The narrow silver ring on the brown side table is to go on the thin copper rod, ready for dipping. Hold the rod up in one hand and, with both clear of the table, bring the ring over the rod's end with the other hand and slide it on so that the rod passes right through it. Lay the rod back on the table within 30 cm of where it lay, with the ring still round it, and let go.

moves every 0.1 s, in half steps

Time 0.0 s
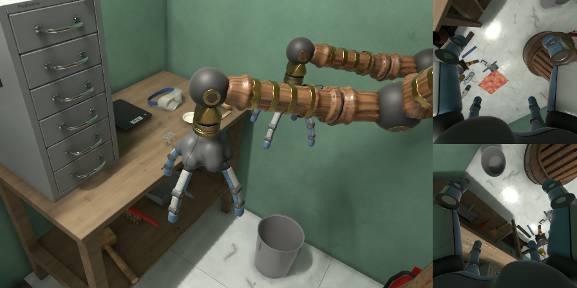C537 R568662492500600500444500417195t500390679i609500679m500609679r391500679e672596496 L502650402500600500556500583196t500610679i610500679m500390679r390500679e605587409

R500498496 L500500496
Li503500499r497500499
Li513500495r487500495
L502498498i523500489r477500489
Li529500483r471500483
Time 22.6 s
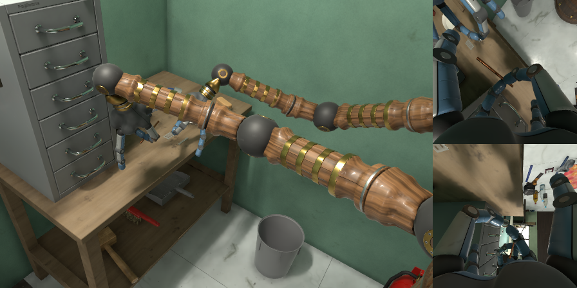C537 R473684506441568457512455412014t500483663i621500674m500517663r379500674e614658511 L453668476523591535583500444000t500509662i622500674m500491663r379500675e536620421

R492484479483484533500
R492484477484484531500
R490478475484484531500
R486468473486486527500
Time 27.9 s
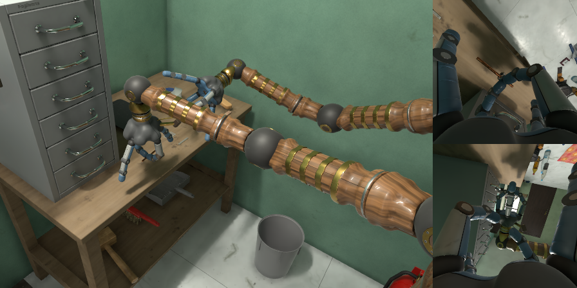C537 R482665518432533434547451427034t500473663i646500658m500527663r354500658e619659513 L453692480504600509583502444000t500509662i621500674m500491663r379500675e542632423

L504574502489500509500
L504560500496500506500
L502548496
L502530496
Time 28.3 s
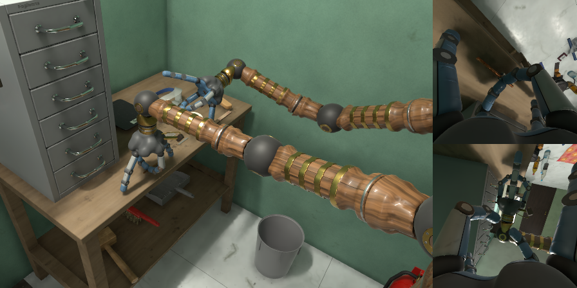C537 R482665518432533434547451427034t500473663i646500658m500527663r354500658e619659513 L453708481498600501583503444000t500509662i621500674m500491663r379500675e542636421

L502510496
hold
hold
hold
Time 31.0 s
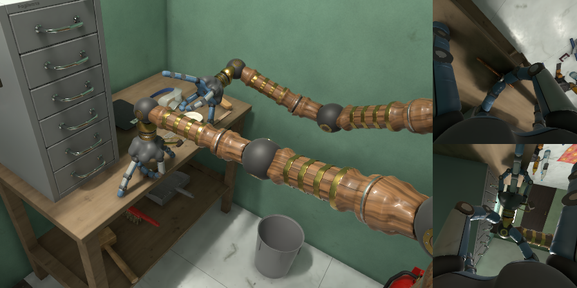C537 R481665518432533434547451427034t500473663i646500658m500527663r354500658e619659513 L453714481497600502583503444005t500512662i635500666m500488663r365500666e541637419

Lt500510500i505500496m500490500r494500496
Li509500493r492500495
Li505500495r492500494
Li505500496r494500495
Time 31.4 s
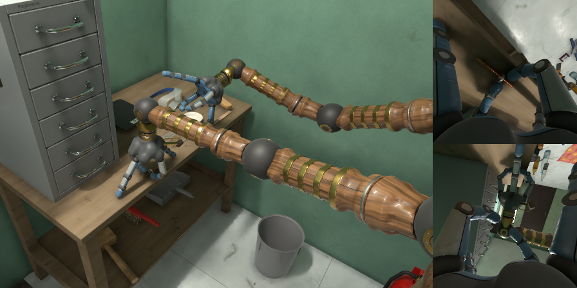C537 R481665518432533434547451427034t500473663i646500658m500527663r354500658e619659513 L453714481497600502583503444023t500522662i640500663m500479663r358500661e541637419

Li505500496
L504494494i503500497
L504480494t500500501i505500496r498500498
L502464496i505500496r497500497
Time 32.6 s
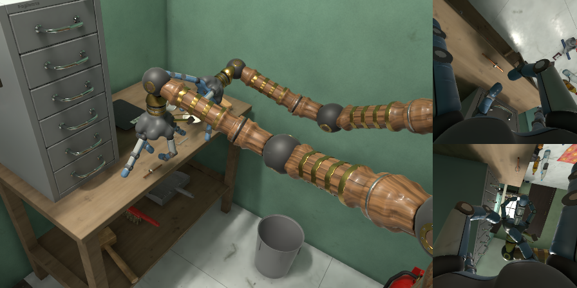C537 R481665518432533434547451427034t500473663i646500658m500527663r354500658e619659513 L462684474496600503583504444024t500522663i644500659m500478663r357500660e556639428

L511478489
Li503500497
hold
hold
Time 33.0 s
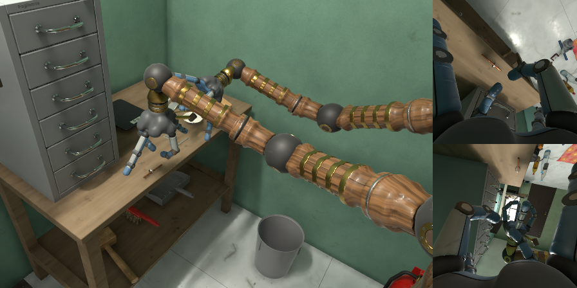C537 R481665518432533434547451427034t500473663i646500658m500527663r354500658e619659513 L464681473497600502583503444024t500522663i644500660m500478663r357500660e557639429

hold
hold
L500498498
hold
L500498498
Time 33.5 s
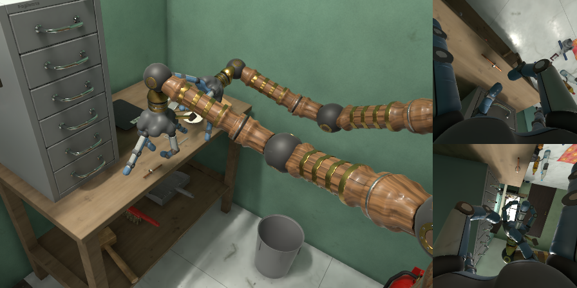C537 R481665518432533434547451427034t500473663i646500658m500527663r354500658e619659513 L463681474497600502583503444024t500522663i644500660m500478663r357500660e557638429

hold
hold
hold
hold
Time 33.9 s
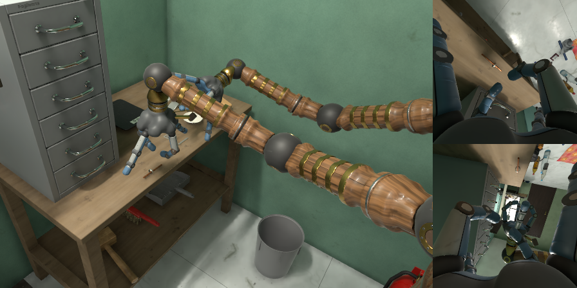C537 R481665518432533434547451427034t500473663i646500658m500527663r354500658e619659513 L463681474497600502583503444024t500522663i644500660m500478663r357500660e557638429

hold
hold
hold
hold
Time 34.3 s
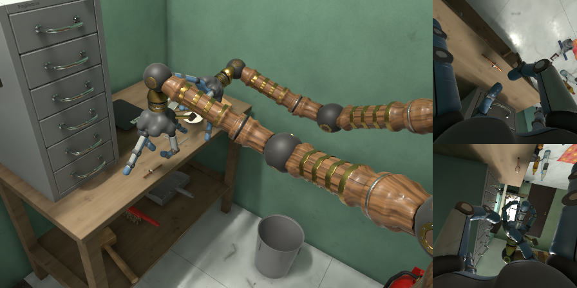C537 R481665518432533434547451427034t500473663i646500658m500527663r354500658e619659513 L463681474497600502583503444024t500522663i644500660m500478663r357500660e557638429

done
